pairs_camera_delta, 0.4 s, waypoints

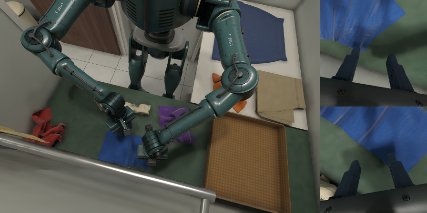R -161 106 669, -2 56 83, -72 57 -40, 46. L -35 225 634, -7 54 84, 100 5 5, 45. Base. Camera 1530, 5 -36 -93

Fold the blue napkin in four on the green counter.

R: position x=-30 y=-7 z=+1 rotation rx=+5.1 ry=-12.8 rz=-23.6 | L: position x=+9 y=-21 z=+8 rotation rx=+4.2 ry=-3.4 rz=-8.7 | base forward=+0 left=+0 turn_left=+0.0
